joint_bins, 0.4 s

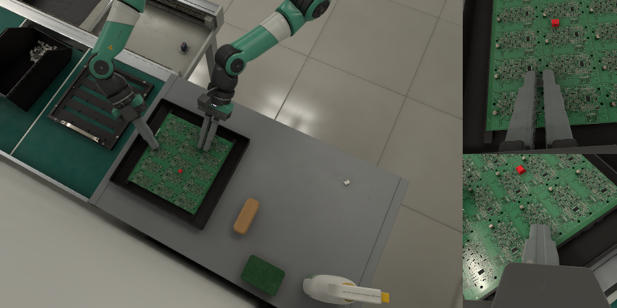R joints 7 33 35 -129 57 103, 485 -97 928, 37 61 -70, 75 -64 -17, 0. L joints -31 7 79 154 47 38, 434 35 936, 71 -4 -71, -6 -100 0, 7. Torso joints 458. Base. Camera 695 273 1842, -28 -17 -95, -41 91 -4

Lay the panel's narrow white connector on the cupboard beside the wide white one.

128 128 128 128 128 128 1 128 128 129 128 129 128 14 128 128 128 128
